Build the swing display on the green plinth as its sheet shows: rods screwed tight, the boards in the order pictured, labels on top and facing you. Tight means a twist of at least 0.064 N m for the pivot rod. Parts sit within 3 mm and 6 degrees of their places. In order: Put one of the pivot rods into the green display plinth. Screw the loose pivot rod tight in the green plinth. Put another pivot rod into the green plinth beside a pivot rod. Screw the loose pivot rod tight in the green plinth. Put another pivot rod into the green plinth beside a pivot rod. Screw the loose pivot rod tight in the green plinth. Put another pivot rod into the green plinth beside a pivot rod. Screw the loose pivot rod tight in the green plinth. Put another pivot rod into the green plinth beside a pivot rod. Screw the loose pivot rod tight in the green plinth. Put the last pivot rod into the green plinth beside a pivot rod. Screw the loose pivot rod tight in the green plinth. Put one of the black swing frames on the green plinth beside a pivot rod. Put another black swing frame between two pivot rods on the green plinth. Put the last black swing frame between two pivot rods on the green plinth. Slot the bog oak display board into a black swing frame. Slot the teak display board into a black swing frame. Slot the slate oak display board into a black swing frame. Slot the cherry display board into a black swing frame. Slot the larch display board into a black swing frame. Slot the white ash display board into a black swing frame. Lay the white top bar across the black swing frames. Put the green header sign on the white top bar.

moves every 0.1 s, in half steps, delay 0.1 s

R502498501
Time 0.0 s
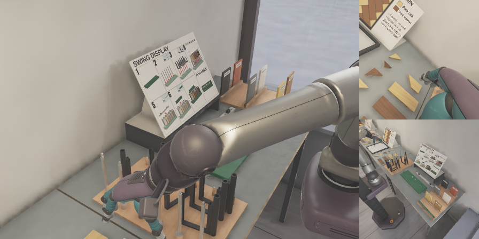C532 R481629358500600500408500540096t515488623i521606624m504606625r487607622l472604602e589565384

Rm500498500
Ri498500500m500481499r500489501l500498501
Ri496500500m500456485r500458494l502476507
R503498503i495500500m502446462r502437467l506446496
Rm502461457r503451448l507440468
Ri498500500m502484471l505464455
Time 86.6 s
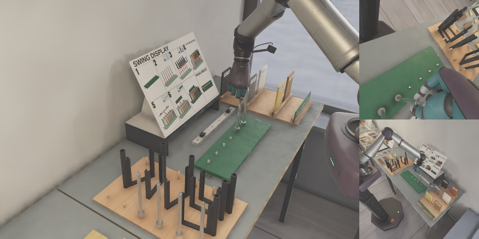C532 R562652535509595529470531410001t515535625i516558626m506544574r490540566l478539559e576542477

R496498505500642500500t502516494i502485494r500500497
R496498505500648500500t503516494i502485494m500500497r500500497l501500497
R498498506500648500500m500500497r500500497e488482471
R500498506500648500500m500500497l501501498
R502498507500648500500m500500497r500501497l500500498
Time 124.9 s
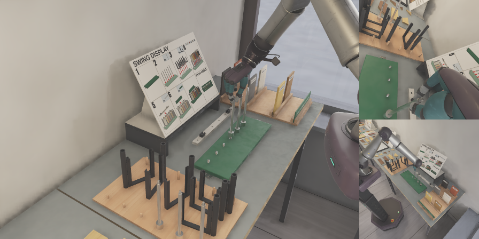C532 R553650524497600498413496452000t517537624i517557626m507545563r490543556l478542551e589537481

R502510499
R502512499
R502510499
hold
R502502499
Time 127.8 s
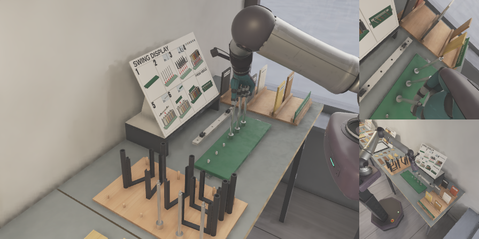C532 R554652524478595478565531569000t514535625i516555625m507545563r490543556l478542551e541561432

R505500491498646499500e478576512
R503500490498648501500e488558528
R500500492498648501500e495544544
R498500493498648501500e500532548
R496500493498644501500
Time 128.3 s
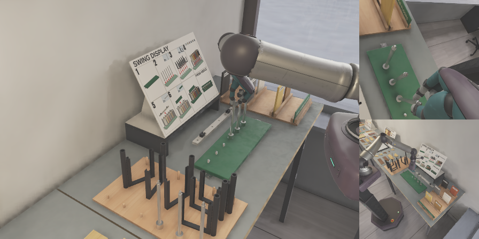C532 R555652523470595508593531479000t514536624i518555626m507545563r490543556l478542551e538573436

R495500494497630503500t506518494i500486495
R495500496499608504500t507518494e508508544
R496500499499572504500
R498500499499538504500
hold
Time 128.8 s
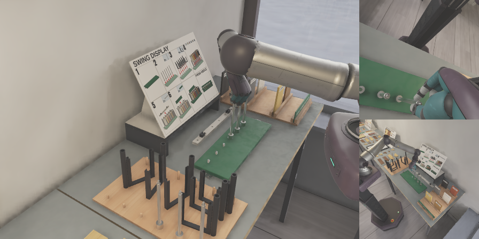C532 R554652522482595525558531424000t516536625i516556626m507545563r490543556l478542551e539575443

R499500502
hold
hold
Rt501510497i501492498
Rt500501500i500499500
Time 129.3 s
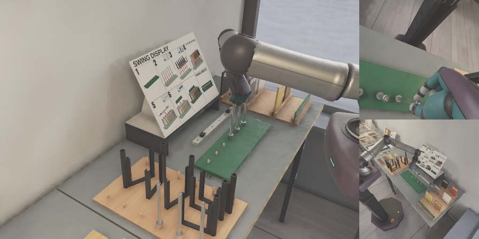C532 R554652522482595525556531423001t517535625i516557626m507545563r490543556l478542551e539575444

Rt500498500i500502500
Rt500496500i500504500
Rt500491499i499509499m500500502r500499502l500499501
Rt499492500i499510499r500498504
Rt499495500i499508499m500499506r500497505l501498505
Rt499499500i500502500m500499504r500499506l501499504
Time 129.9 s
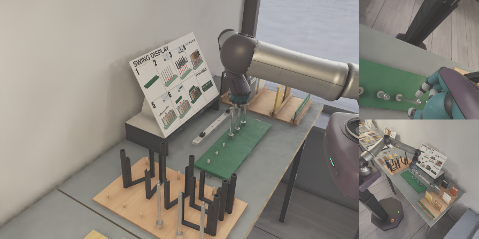C532 R554652523481595525556531423015t516526625i515568625m507544566r490541559l478540553e540575444

R502498501500488500500t499499499i500501500m500498505
R504494501500460500500m500499504r500501503l500500502
R506492502500426500500r500500502
R506494502500392500500i500499500m500500502r500500502l500500502e493490460
R505496504500368500500i500499500m499501502
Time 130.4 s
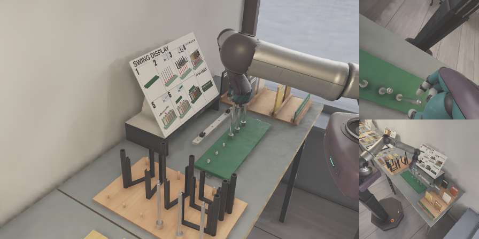C532 R554651523474595518578532446015t515525624i515569625m507542572r490541565l478539558e539573441

R505498506502356501500r500499501l500500502e495484448
R502498507502352499500
R502498507502352499500l501500501
R500498506502350499500e514442473
R498498506502350499500m500500501
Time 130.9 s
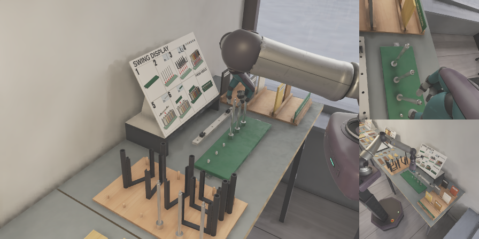C532 R554651523471595487586532539015t515525624i515569625m506543573r490540566l479539559e540566433

R496498505502352499500
R496498505502354499500e548398529
R497498503502356501500
R495498503502358501500e579390572
R496498501502358501500
